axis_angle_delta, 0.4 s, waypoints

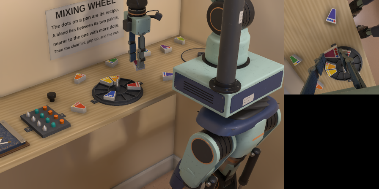R 411 42 101, 2 -1 -100, -98 18 -2, 46. Base. Camera -773 1053 861, 65 -57 -51, -66 -75 1

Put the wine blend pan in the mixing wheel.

position: -5.8 6.9 -2.7; rotation: 0.01 0.01 1.00 37.0; gripper: 3.8
base: 0.0 0.0 0.0
